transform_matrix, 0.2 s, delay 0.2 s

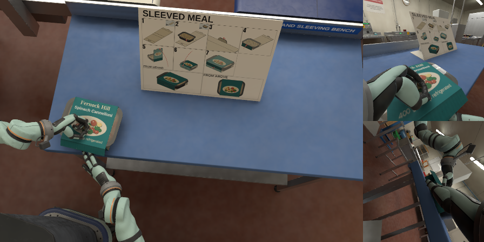R 453 -208 867, 51 18 -84, 43 80 43, 23, tips 47 87 63, 23 120 81, 5 126 90. L 530 -140 946, -8 -71 -70, -99 11 0, 0, tips 16 -34 89, 16 -41 91, 6 -38 53. Base. Camera 364 -505 1963, 28 8 -96, 30 -95 1
right matrix: -0.748 0.428 0.508 0.453 0.577 0.797 0.178 -0.208 -0.329 0.426 -0.843 0.867; gripper: 0.023; thumb: 0.047 0.087 0.063; index: 0.023 0.120 0.081; middle: 0.005 0.126 0.090
left matrix: -0.081 -0.994 -0.076 0.530 -0.700 0.111 -0.705 -0.140 0.709 -0.004 -0.705 0.946; gripper: 0.000; thumb: 0.016 -0.034 0.089; index: 0.016 -0.041 0.091; middle: 0.006 -0.038 0.053
base: 0.000 0.000 0.000

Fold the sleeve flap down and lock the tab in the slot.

right matrix: -0.747 0.429 0.507 0.455 0.578 0.797 0.177 -0.208 -0.328 0.426 -0.843 0.866; gripper: 0.025; thumb: 0.047 0.088 0.063; index: 0.023 0.121 0.081; middle: 0.002 0.130 0.082
left matrix: -0.078 -0.994 -0.079 0.530 -0.702 0.111 -0.703 -0.140 0.708 0.001 -0.707 0.941; thumb: 0.018 -0.050 0.079; index: 0.019 -0.026 0.079
